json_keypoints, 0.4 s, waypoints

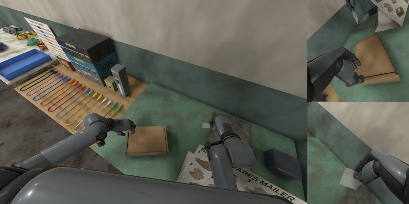R 417 -264 1020, 42 -4 -90, 90 -8 43, 0, tips 17 38 123, 24 50 125, 6 51 124, -13 47 120. L 355 190 915, 3 -4 -100, -49 87 -5, 32, tips 17 -23 123, 26 -71 125, 6 -71 124, -15 -72 121. Base. Camera 124 10 1550, 60 7 -80, 12 -99 0
{"right": {"points": [366.0, -259.9, 1128.5, 408.0, -263.5, 1015.7, 426.0, -265.2, 1024.2], "thumb": [16.7, 38.2, 123.2], "index": [23.7, 50.0, 124.8], "middle": [5.6, 51.3, 123.9], "ring": [-12.6, 47.3, 119.9]}, "left": {"points": [351.5, 194.4, 1035.3, 342.4, 212.6, 914.2, 368.0, 167.3, 916.6], "thumb": [16.8, -22.5, 123.5], "index": [25.7, -71.1, 124.5], "middle": [5.6, -71.0, 124.4], "ring": [-14.8, -71.6, 121.4]}, "base": [0.0, 0.0, 0.000]}

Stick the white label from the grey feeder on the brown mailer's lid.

{"right": {"points": [380.0, -152.3, 1131.3, 422.6, -154.8, 1018.7, 440.6, -156.1, 1027.3], "thumb": [17.8, 49.5, 118.8], "index": [22.8, 43.6, 122.4], "middle": [5.6, 46.5, 120.2], "ring": [-12.9, 48.1, 120.8]}, "left": {"points": [351.8, 194.1, 1035.6, 342.6, 212.5, 914.5, 368.4, 166.9, 917.0], "thumb": [17.1, -22.1, 123.6], "index": [25.8, -71.2, 125.1], "middle": [5.6, -71.4, 124.8], "ring": [-15.0, -71.5, 121.4]}, "base": [0.0, 0.0, 0.001]}
